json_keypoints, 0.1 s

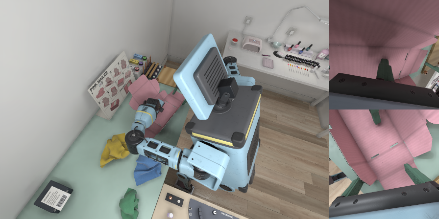R 402 -243 46, 18 32 -93, 94 -34 6, 110. L 471 -90 15, -3 -48 -87, -7 -87 49, 0. Base. Camera 145 529 1037, 24 -51 -82, -85 -52 8
{"right": {"points": [380.6, -281.2, 157.5, 341.2, -221.0, 41.5, 463.0, -265.8, 49.8]}, "left": {"points": [474.9, -31.7, 120.2, 470.0, -98.5, 20.2, 471.4, -81.1, 10.5]}, "base": [0.0, 0.0, 0.000]}

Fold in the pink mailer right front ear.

{"right": {"points": [422.6, -281.9, 147.7, 383.6, -218.2, 33.5, 500.7, -274.5, 36.1]}, "left": {"points": [473.2, -32.0, 108.3, 466.8, -97.1, 7.2, 468.1, -79.3, -2.4]}}
